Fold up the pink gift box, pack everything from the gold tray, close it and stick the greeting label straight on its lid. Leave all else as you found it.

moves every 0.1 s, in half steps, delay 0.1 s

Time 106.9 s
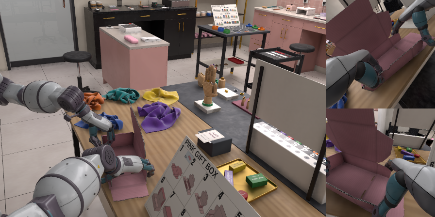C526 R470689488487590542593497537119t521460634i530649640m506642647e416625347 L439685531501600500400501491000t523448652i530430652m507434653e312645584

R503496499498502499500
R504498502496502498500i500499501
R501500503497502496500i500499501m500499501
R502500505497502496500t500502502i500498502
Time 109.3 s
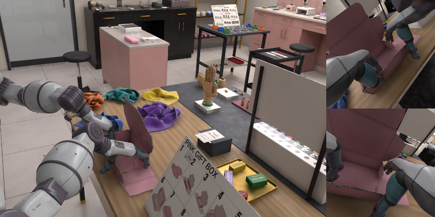C526 R467689499504597524596489527119t522468640i530642644m506636650e413641366 L439685532501600500400501490000t524448652i530428653m507436653e311645584

R515498449516498504500t500496499i500503499m500500501
R505502487t500500501i500500502m500497503
Rt500503503i500496504m500493504
Rt500508505i500491507m500490504
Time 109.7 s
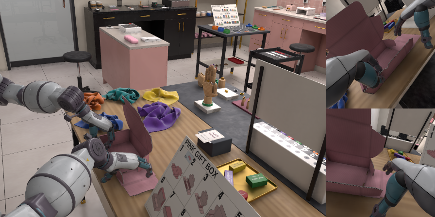C526 R470688488501593536596489526119t522468641i530643645m506636651e411632350 L439685532501600500400501490000t524448652i530428653m507436653e311645584

Rt500510506i500489507m500489502
Rt500511506i500489506m500490501
R503504499t500510506i500488504m500490500
R504504500t500509505i500488502m500490500
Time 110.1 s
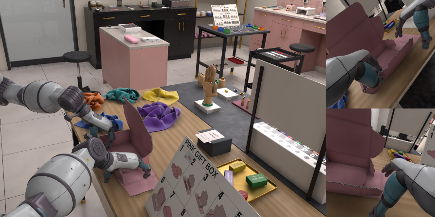C526 R470688488501593536596489526119t522478648i530632653m506623654e411632350 L439685532501600500400501490000t524448652i530428653m507436653e311645584

Rt500509504i500490501m500489500
Rt500510502i500491500m500489500
Rt500511501i500491500m500489500
Rt500510500i500490499m500489500
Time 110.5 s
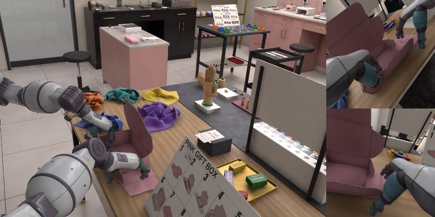C526 R470688488501593536596489526103t522490653i529618655m506610655e411632350 L439685532501600500400501490000t524448652i530428653m507436653e311645584

Rt500509500i500490500m500489500
Rt500510500i500490500m500495500
Rt500510500i500490500m500495500
Rt500511500i500490500
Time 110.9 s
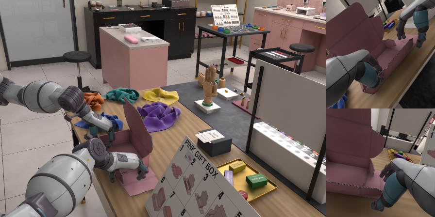C526 R470688488501593536596489526079t522502653i529605655m506598655e411632350 L439685532501600500400501490000t524448652i530428653m507436653e311645584

Rt500511500i500496500
Rt500512500i500496500
Rt500513499i500491499m500495499
Rt500499500i500498500m499500500
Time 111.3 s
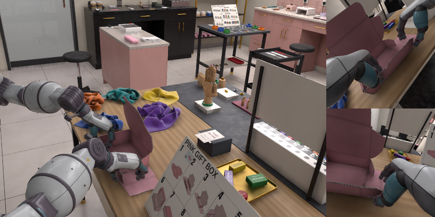C526 R470688488501593536596489526060t522516653i529597655m506595655e411632350 L439685532501600500400501490000t524448652i530428653m507436653e311645584

Rt500499500m500501500
R501488498t500496500i500508500m500506500
R499460497t500495500i500509500m500508500
R494436495499500502500i500508500m500508500
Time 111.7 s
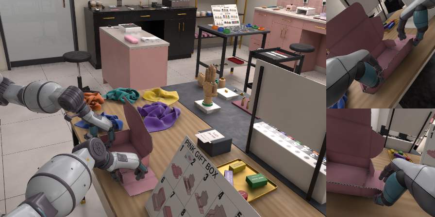C526 R470687488501593536596489526057t522518653i529595655m506596654e411632350 L439685532501600500400501490000t524448652i530428653m507436653e311645584

R487426491m500505500e521468481
R478438491496488500500t500499500i501500500m500501500e525458477 L492522489
R462466496487466495500t500498500i500501500m500501500e531450475 L481518479501508503500
R448490496479450492500e536444478 L473512469499514502500
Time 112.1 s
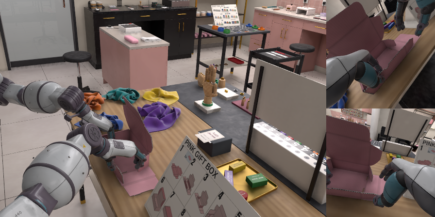C526 R467672486500594534595489529069t521514653i530603655m506603654e415625346 L439685532501600500400501490000t524448652i530428653m507436653e311645584

R442498495478444491500t500499500e537444480 L470506467498514504500
R438500494477444493500e537448485 L467502468500514504500
R437500493479444494500 L469496469501514503500
R433502491479442494500 L475496474
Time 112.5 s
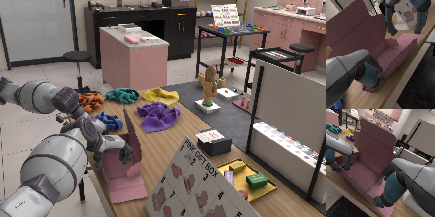C526 R454671484498598518576490564070t521512653i529603655m506604654e422614342 L433685525501600500400501500000t524448652i530428653m507434654e308645585

R429502489477442493500 L487500487497492501500
R443504489480454495500 L494506495499486502500
R470506494489476499500 L498506499499492502500i499518493m500511494
hold
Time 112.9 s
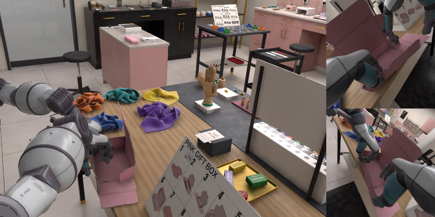C526 R441671481501600501545499589070t521512653i529603655m506604654e428608342 L430685522500600500400500497000t524448652i530429653m507434654e306646583

hold
hold
hold
hold
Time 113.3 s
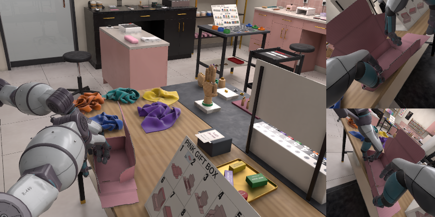C526 R440671481500600500542500591070t521512653i529603655m506604654e428607342 L430685522500600500400500496000t524448652i530429653m506434654e306646583

R497502501 L497506501
hold
L500504500
R498502499 L500504500
hold
R500504500t500499500i500501500m500501500
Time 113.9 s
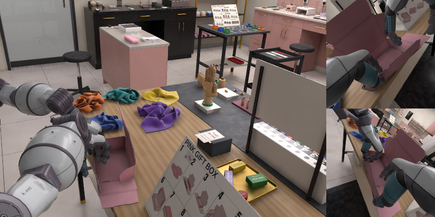C526 R439671481500600500542500591070t521512653i529603655m506604654e428607342 L430685522500600500400500497000t524448652i530429653m506434654e306646583

R500518500500498500500
R503538499500496500500
R506548501500494500500
R508548502
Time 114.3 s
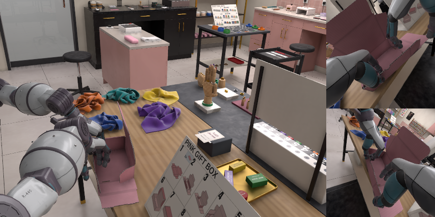C526 R440677481500600500541500591072t521512653i529604655m506604654e427609342 L430685522500600500400500496000t524448652i530429653m506434654e306646583

R511548501500496500500
R511548501502494501500t500502500i500499500m500499500
R500532500502494501500 Lt503468484m501512494
R484514496500494500500t501512500i500493500m500496500 L499504497
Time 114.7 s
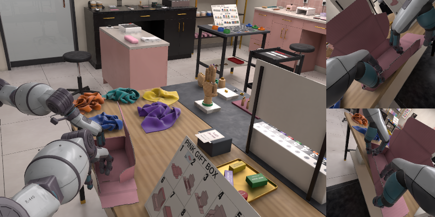C526 R442687481500600500537500593071t521512653i529604655m506604654e426611344 L430685522500600500400500496000t524448652i530429653m506434654e306646583

R474504494500494500500t500502500i500498500m500498500 L498504495
R472502493500494500500t500507500i500496500m500497500 L499504493
R482500495t499496500i501501500m500499500 L500512496
R494500499500498500500t500499500i501500500 L504522497
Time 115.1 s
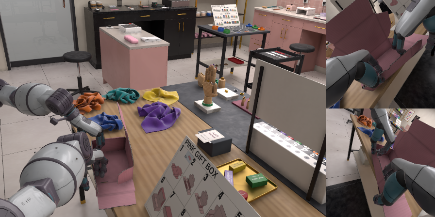C526 R437687480500600500533500594061t522519653i529600655m506601654e425611342 L430685521500600500400500497000t523448652i530429653m505434654e306647582

R503502504500492500500t500499500m500497500 L504526500
R510502507499484502500t500506500i501496500m500498500 L504526500m501510495
R515502510499466502500t501517498i501489499m500495499
R520502510501448503500t502526496i501483498m500493499 L504526500
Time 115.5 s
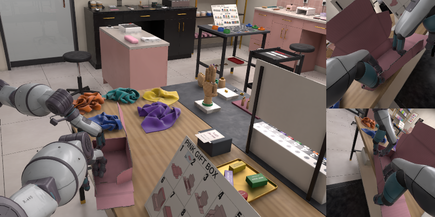C526 R438688480500600500525500597059t522520653i529599655m506599654e427610343 L430685521501600500400501497000t523449652i530430652m505434653e306647582

R521500511501440503500t502528494i501480497m500490498
R521498511501440503500t499489502i501499501m500499501
R517498515501442503500t497479503
R516498522499446502500i502504501m500500501e545490549
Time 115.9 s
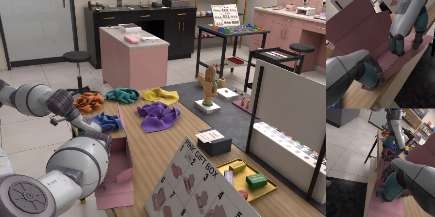C526 R442688482501600500483500599035t523535652i529590654m506592654e437603348 L430686521501600500400501497000t523449652i530431652m505435653e306647582

R513498531499458502500t497484500i502505500m500501500e539500551 L504524500
R512498538501472503500t498496500i502500500m500499500
R514500539499496502500t499503500i501500500m500497500
R519498539500518500500t501517498i500494499
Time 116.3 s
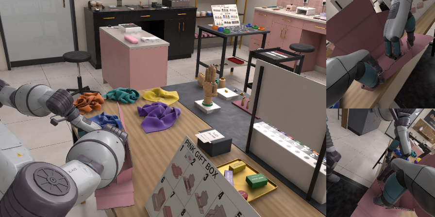C526 R445688488499600500459499591057t521515653i530591655m506593654e444603358 L430686521501600500400501497000t523449652i529431652m505435653e307647582

R516498535501532498500t502531495i499485497m500493498
R509500531500536500500t504540490i499477494m500490497
R505500521500526500500t503533490i500481495m500491497
R505500507501512498500t502522493i500487496m500491498
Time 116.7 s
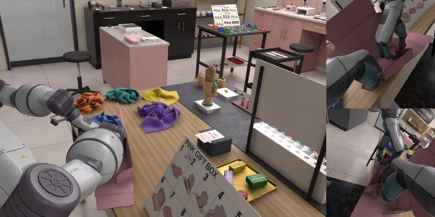C526 R447688495499600500479500598010t523548648i529573650m506584652e445606362 L430686521501600500400501496000t523449652i529431652m505435653e307647582

R510500489501514498500t501506499i500497500m500497500
R516500472500524500500t500492503i500505502m500502502
R526498453500522500500t500477506i500515504m500510503
R530496441500514500500t500470506i500521503m500513503
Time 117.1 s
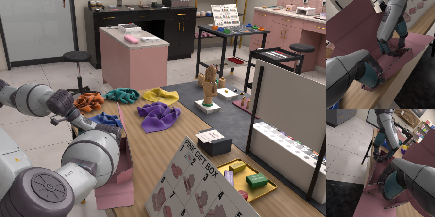C526 R449687492499600500492500600007t522550648i530574652m506580652e442606358 L430686521501600500400501497000t523449652i529431652m505435653e307647582

R526496457t499474504i500519502m500513502
Rt500486501
Rt500495500i500504500m500504500
R504502502
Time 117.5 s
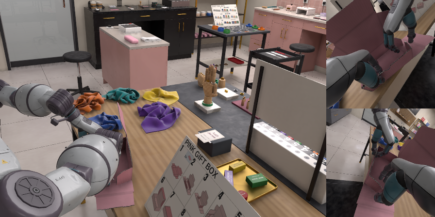C526 R452686484500600501496499600053t521521653i530595654m506594655e440602351 L430686521501600500400501496000t523449652i529431652m505435653e307647582

hold
hold
Re494506499
Re481524497
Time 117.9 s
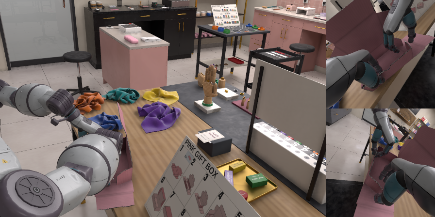C526 R452686484500600500496500600053t521521653i530595654m506595655e440602351 L430686521501600500400501496000t523449652i529431652m505435653e307647582

Re473538495
Re468544497
Re465544498
R504500500e464544500
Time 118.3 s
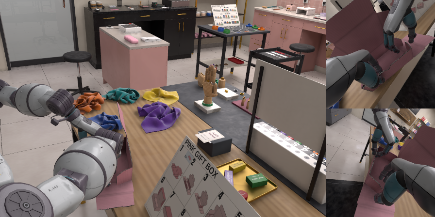C526 R452686485500600500496500600053t521521653i530595654m506595655e435609350 L430686521501600500400501496000t523449652i529431652m505435653e307647582

R501504498e463546502
Re462548505
Re459548506
R502504501e457550510
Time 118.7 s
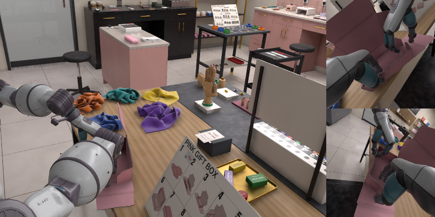C526 R452686484500600501496499600053t521521653i530595654m506595655e427619350 L431686521501600500400501496000t523449652i529431652m505435653e307647582

Re456552511
Re454552515
R502502501e453552519
Re450552524
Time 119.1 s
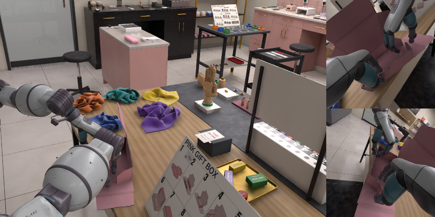C526 R453686484500600501496499600053t521521653i530595654m506595655e417630353 L431686521501600500400501496000t523449652i529431652m505435653e307647582

R500504500e448554528
Re448554532
Re446554536
R502502501e446552540
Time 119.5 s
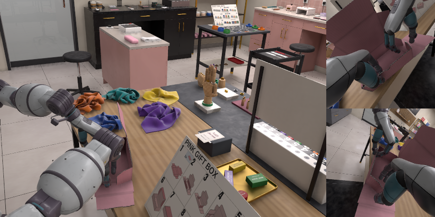C526 R452686484500600501496499600053t521521653i530595654m506595655e406641358 L430686521501600500400501496000t523449652i529431652m505435653e307647582

R502502501e450546542
R502502501497500501500e468530529
hold
hold
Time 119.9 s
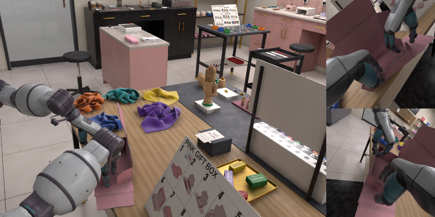C526 R452686484500600501496499600053t521521653i530595654m506595655e396650366 L431686521501600500400501496000t523449652i529431652m505435653e307647582

hold
hold
R504474497
R504444493
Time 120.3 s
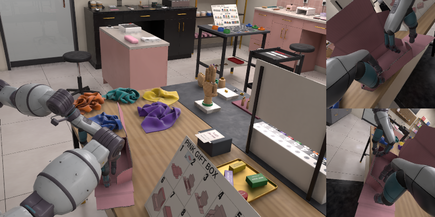C526 R452686484500600500496500600053t521521653i530595654m506595655e396650366 L431686521501600500400501496000t523449652i529431652m505435653e307647582

R504430488
R500438478499506502500t500503500i500499500m500498500
R498462459501532503500t500506500i500496500m500495500e463496466
R495486439502558505500e413510456
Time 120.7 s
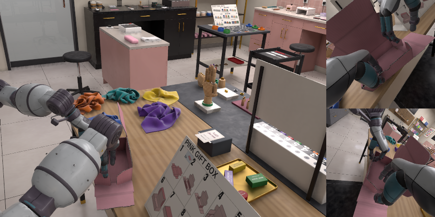C526 R452672480500600500501500600052t522522653i530595654m506594654e399647363 L431686521501600500400501496000t523449652i529431652m505435653e307647582

R490500430501572507500t500504500i500496500m500495500e388516459
R492504431502576505500t500503500i500496500m500495500e380520475
R493510434502574505500t500503500i500496500m500495500e376524493
R495514435504572506500t500503500i500496500m500495500
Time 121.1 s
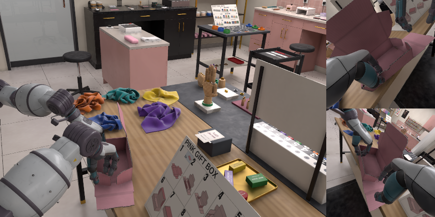C526 R450671466496600504551499586040t522528653i530589654m506588655e378650355 L431686521501600500400501496000t523449652i529431652m505435653e307647582

R498516434514562512500t500503500i500496500m500495500
R499524430529548517500t500504500i500496500m500495500
R505532428546534521500i500496500m500495500
R507542429561524522500t500504500i500496500m500495500e392476479
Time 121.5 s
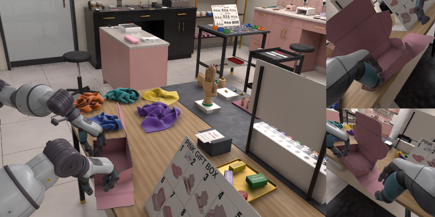C526 R449674453489596524582495558031t522531653i530585654m506582655e352652355 L431686521501600499400501497000t523449652i529431652m505435653e307647582

R506552436567522523500t500504500i500496500m500495500e403484498
R506562445569522524500t500504500i500496500m500495500e415504531
R505572455570522522500t500504500i500496500m500495500e434522561
R505576469566522520500t499504500i500496500m500495500e454532578
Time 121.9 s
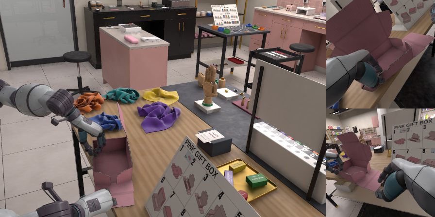C526 R450683442481570569591486540021t522536653i530580654m506575655e332650354 L431686521501600500400501496000t523449652i529431652m505435653e307647582

R501574489547516517500t499504500i500496500m500495500e477532571
R499568506527508514500t500504500i500496500m500495500
R497566514517504511500t500505500i500496500m500495500e506516532
R496558521515504510500t500505500i500495500m500495500e511512523
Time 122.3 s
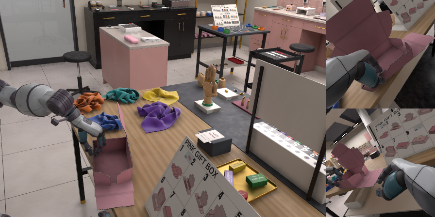C526 R450697441481543588595487527011t521540653i530575654m506569655e326656369 L431686521501600500400501496000t523449652i529431652m505435653e307647582

R492538547t500505500i500495500m500496500e506504505
R486514572t500505500i500495500e498496490
R492480556t500505500i500495500e495492484
R499460524498500499500t500505500i500495500e494490481
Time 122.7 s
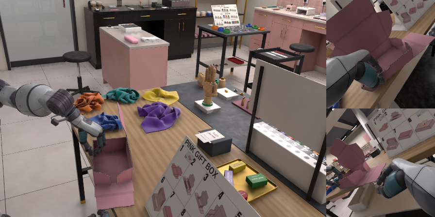C526 R448702452481537591596489525000t522546653i530569655m506565655e328657370 L431686521501600500400501496000t523449652i529431652m505435653e307647582

R504458509495498493500t500505500i500496500
R509464509489494486500t501508497i500494498m500497498
R510468512486492484500t502521492i499486494m500493496
R509468513483490480500t504530486i499480490m501490494
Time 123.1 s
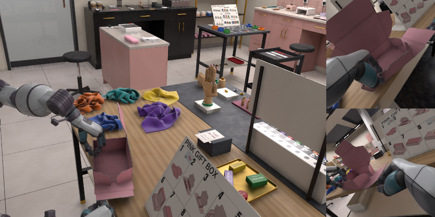C526 R448694454481544588594483529000t522551653i530565655m506563654e328655366 L431686521501600500400501496000t523449652i529431652m505435653e307647582

R512464517480478465500t505535482i499476488m501490494
R513458522473466451500t506534483m501491495
R516456526470460444500
R514456530471456443500t506532484m501492496
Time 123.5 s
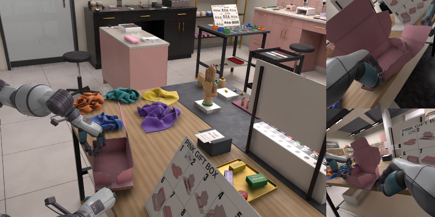C526 R450686458483564575579464549000t520554652i529564654m506560652e335654361 L430686521501600500400501496000t523449652i529431652m505435653e307647582

R518444540474450444500t504523489i500484492m501496498
R519432552474444449500t502508497i500494497m500502500
R521434560474438453500t501493501i501506500m499510502
R521446560473436460500t501495502i500503501m499507502
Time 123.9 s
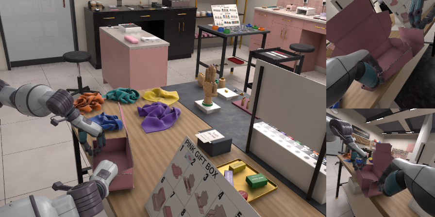C526 R453674466489584554535453581000t521553652i530565654m506562652e356651353 L430686521501600500400501496000t523449652i529431652m505435653e307647582

R519458559475438465500t501492501i500506501m500508502
R519470555476442472500t501491501i500507501m500507501e644478530
R514484534486464484500t500489500i500510500m500510500e591488528
R507494513496486496500t500488500i500511500m500511500e535494511
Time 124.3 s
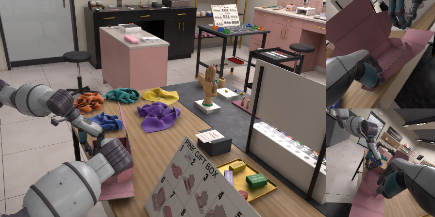C526 R457666477494594533486466593008t522544653i530573655m506572655e389646355 L431686521501600500400501496000t523449652i529431652m505435653e307647582

R500504500499498502500m500508500e505500503
hold
hold
hold
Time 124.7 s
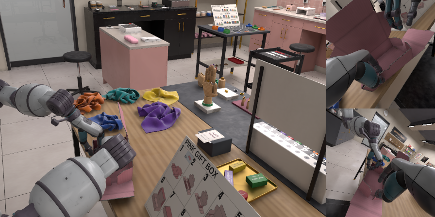C526 R457666477494595532484468593027t521534653i530582655m506582655e393645356 L431686521501600500400501496000t523449652i529431652m505435653e307647582

hold
R504500500
R506500501
hold
hold
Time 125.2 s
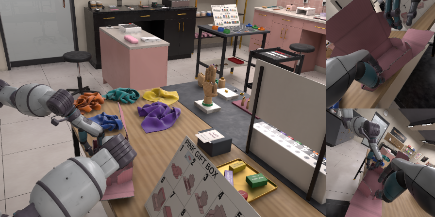C526 R457666477493595532484467593028t521534653i530582655m506582655e394645356 L431686521501600500400501496000t523449652i529431652m505435653e307647582

hold
R506510488496498496500t500497500i500503500m500503500
R511518474488498492500t500493500i500507500m500507500
R511522470487500491500t500490500i500510500m500510500
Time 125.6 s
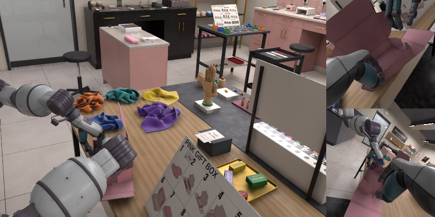C526 R458668475495595530483470594030t521533653i530583655m506583655e394645355 L431686521501600500400501496000t523449652i529431652m505435653e307647582

R511522470488500489500t500489500i500511500m500511500
R511522470488498489500t500489500i500511500m500511500
R512522468487498491500t500489500i500511500m500511500
R514522469487498491500t500488500i500511500m500511500
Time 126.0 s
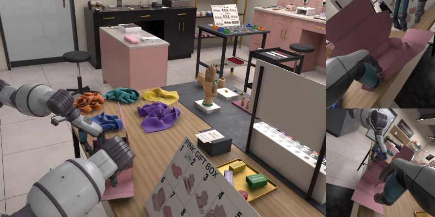C526 R460672468503598520480481596056t521520653i530597655m506597655e394641351 L431686521501600500400501496000t523449652i529431652m505435653e307647582

R512526472488498492500t500501500i500498500m500498500
R507540481t500501500i500498500m500498500
R503554495t500499500i500501500m500501500e481514506
R502562501503500499500t500493500i500508500m500508500
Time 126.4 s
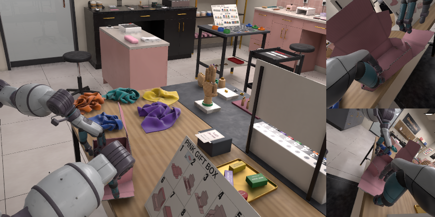C526 R462679462507599514478487597063t521516653i530599655m506599655e394639347 L431686521501600500400501496000t523449652i529431652m505435653e307647582

R500558504503500499500t500491500i500509500m500509500
R496538521
R495514538502500501500
R494502542
